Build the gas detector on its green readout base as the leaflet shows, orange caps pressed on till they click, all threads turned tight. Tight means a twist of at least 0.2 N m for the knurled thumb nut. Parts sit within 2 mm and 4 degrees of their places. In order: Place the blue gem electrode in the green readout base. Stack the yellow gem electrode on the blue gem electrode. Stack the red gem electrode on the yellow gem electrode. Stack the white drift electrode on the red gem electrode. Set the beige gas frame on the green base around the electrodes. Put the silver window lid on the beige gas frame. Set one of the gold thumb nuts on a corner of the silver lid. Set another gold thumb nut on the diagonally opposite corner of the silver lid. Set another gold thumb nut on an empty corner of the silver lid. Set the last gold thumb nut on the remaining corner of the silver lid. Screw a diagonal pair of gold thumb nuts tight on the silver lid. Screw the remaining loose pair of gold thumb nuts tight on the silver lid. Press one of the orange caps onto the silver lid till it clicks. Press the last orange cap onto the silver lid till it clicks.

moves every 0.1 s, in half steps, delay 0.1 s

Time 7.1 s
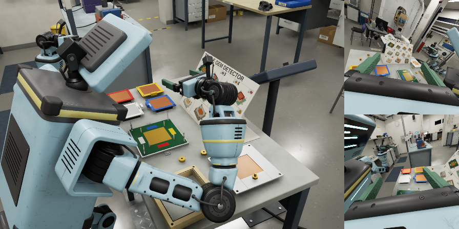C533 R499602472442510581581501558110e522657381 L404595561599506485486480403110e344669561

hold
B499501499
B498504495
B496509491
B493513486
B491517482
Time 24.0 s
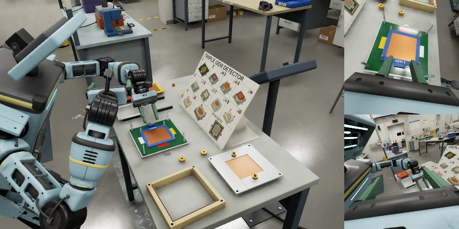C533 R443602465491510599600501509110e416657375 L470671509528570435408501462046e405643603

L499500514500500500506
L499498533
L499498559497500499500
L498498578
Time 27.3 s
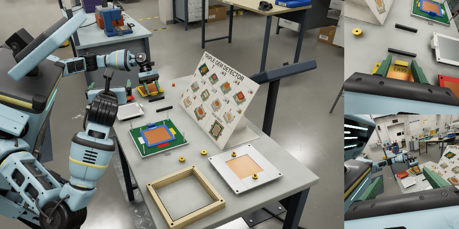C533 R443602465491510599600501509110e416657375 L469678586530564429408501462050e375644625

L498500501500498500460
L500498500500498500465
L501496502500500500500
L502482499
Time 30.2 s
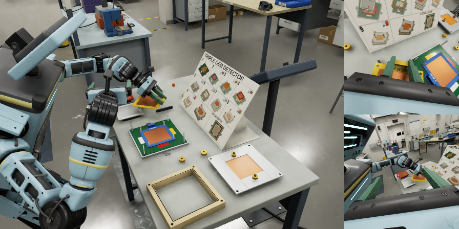C533 R443602465491510599600501509110e416657375 L486663534575564483477501403033e404641605

L518500430502462499500e568502405
L517500431503462501500
L517498431501462502500
L516502430500462500500e547490389
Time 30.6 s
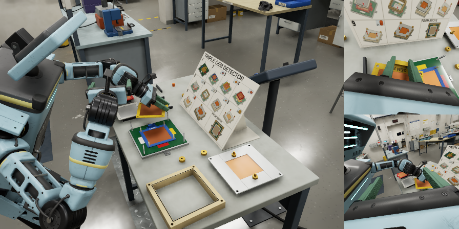C533 R443602465491510599600501509110e416657375 L490663519576565506506502400033e419642582

L515502432500464500500e541468391
L514504435500466500500e532456394
L511510442500468500500e521458400
L506524464500480500500e510472435
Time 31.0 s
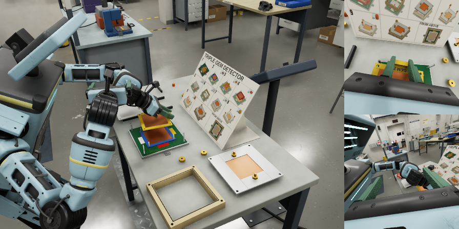C533 R443602465491510599600501509110e416657375 L494664504572564526533502406033e426634559

L502534487e505484474
L500522500
L498508501
hold
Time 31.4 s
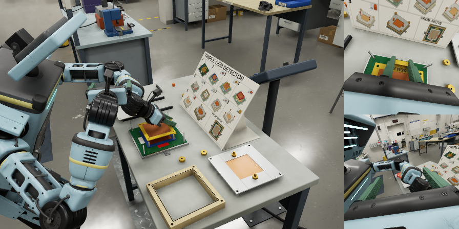C533 R443602466491510599600501509110e416657375 L494669501570564530538501408033e426632556

hold
L501506502
L501512502500498500500
L501514502
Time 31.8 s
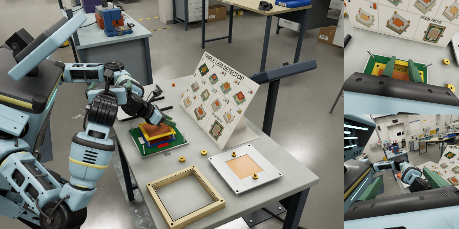C533 R443602465491510599600501509110e416657375 L494670501570565530538501408033e426633556

L500514500
L500518500
L500522500
L500524500
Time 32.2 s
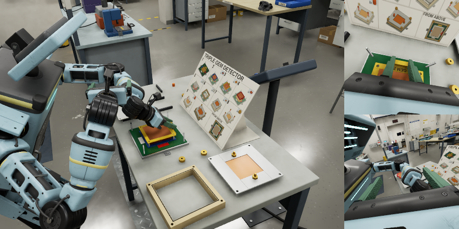C533 R443602465491510599600501509110e416657375 L494673501570565531539501408033e426634555

L499524498
L499514498
hold
L500502500501500502500
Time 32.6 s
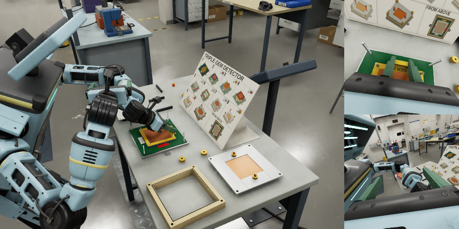C533 R443602465491510599600501509110e416657375 L494677501570564530539501408033e426637555

hold
L500502500501500502513
hold
hold
hold
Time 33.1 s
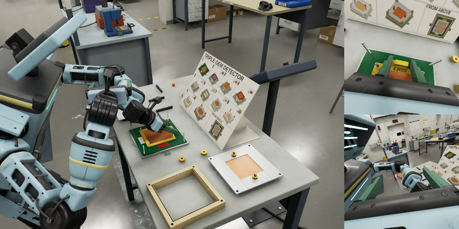C533 R443602465491510599600501509110e416657375 L494677501570565531539502408046e426637555

L500498500
L500486500
L500472500
L500466500
L500468500
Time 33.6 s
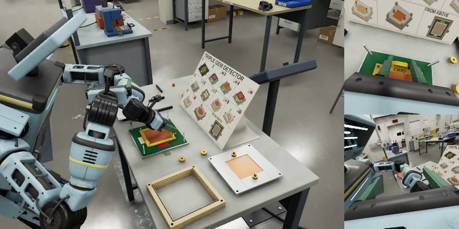C533 R443602465491510599600501509110e416657375 L494673501570565531539502408046e426634555

L501480502
hold
hold
hold
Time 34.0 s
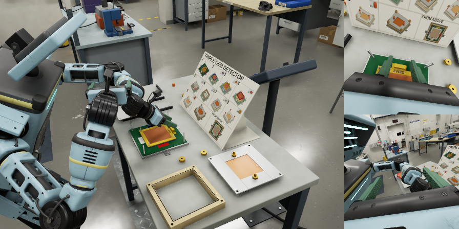C533 R443602465491510599600501509110e416657375 L494670501570565531539502408046e426633555

R502510492496502500500 L496490505500502500500
R506520480488506500500 L487480513500508500480
R509534464479510501500 L470484528498516501500
R511546453471514502500 L453494545499526503500
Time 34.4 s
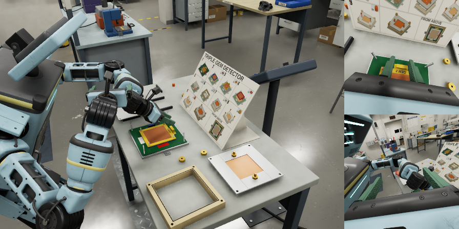C533 R444606461495518598600502504110e413655371 L491667504571565526533502406026e426631563

R513554448468516501500 L441500557499532503500
R514556447466516502500 L434500561498534504500
R515556444466516502500 L433500562499536505500
R516554441466516502500 L432500565500536504500e440490616
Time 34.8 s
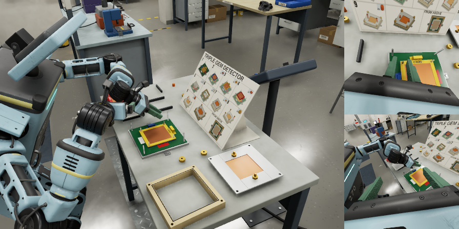C533 R447617451506539592600502493110e407651363 L479667516574567509511501401026e420631582

R515552444467516504500 L429502564500536504500
R513548448469514503500 L431502563499536505500
R510540459476510503500 L429502564500536507500
R505526474485508502500 L431500563500536504500
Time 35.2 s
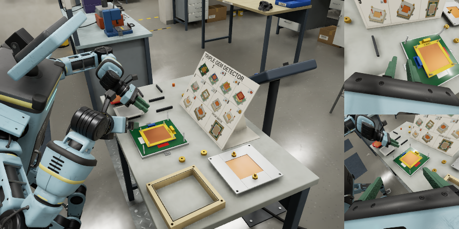C533 R451629438515561578598501481110e398644355 L461667531571569486480501402026e399630612

R503512486491504501500 L431500563500536504500
L429500564500536504500
R500500500 L429500564502536503500
L427500565503536505500
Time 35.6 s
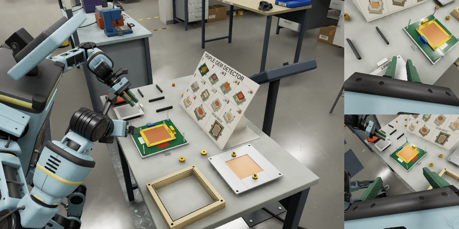C533 R451631436516564575598500479110e397644354 L445667545563571468454502411026e371628629

L429500564503536505500
L428500567502536503500
L428500567502536503500
L428500567502538503500
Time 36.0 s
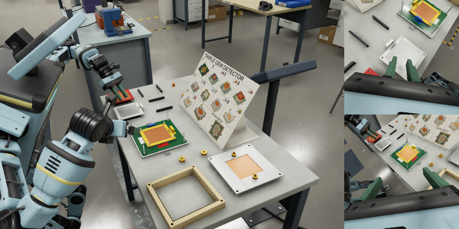C533 R451631436516564575598500479110e397644354 L429667560550574455432501427026e342625634

L427502568502538503500e397498492
L426502566502538503500e406504487
L427500565504536502500e424508483
L433500562504534502500
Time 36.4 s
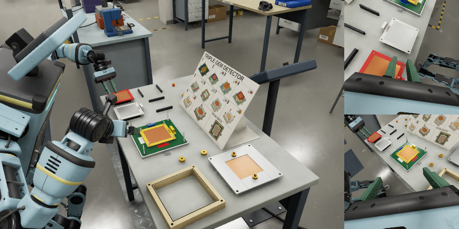C533 R451631436516564575598500479110e397644354 L413667574536575444415502448026e321626630

L448500548502528503500
L463502532502520503500
L482502516
hold
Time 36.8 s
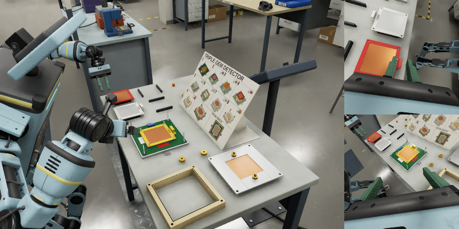C533 R451631436516564575598500479110e397644354 L404667581526576441408501461026e314626628

hold
hold
L501512497501502502500
L502526492
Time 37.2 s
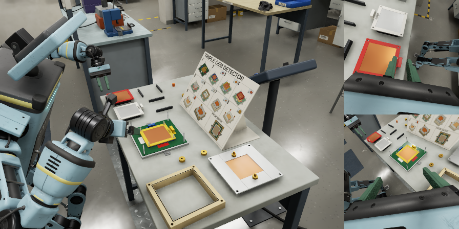C533 R451631436516564575598500479110e397644354 L404668581525576441408501462026e315626629

L504536488
L506542487
L504540491
L501530497
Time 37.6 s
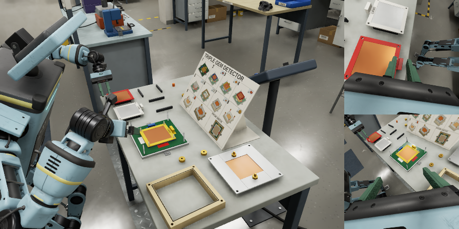C533 R451631436516564575598500479110e397644354 L405676579525577441408501462026e317625629

L500516500
hold
hold
L500498500501500502474
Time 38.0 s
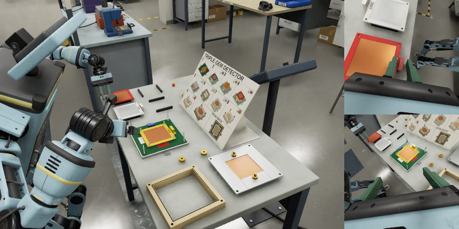C533 R451631436516564575598500479110e397644354 L405678579525577441408501462026e318625630

hold
L500500500
hold
L500498500
L500484500
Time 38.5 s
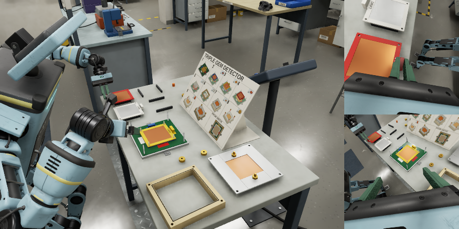C533 R451631436516564575598500479110e397644354 L405678579524577441408500462010e318625630

L500466500
L500460500e495506499
L500462500e499506498
L500476500e497502499
